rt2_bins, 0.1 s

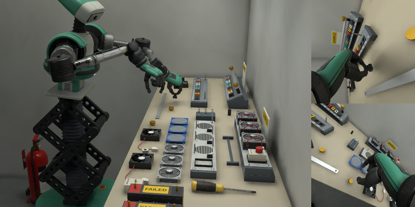R 463 -267 1022, 1 1 -100, 100 -1 1, 22, tips 15 21 124, 15 73 125, 6 43 74, -10 40 66, -21 39 59. L 536 77 912, -2 52 -85, -100 -4 -1, 3, tips 15 -33 124, 16 -59 125, 6 -44 66, -10 -40 59, -21 -40 53. Base. Camera 651 -1946 1509, -11 95 -31, 99 11 -1

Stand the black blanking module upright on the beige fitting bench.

0 128 128 128 128 128 128 196 128 128 128 128 128 128 128 128 128 128 128 128 128 128 128 128 129 129 104 126 128 255 128 128 128 128 128 128 128 128 127 128 128 128 128 128 127 128 128 128
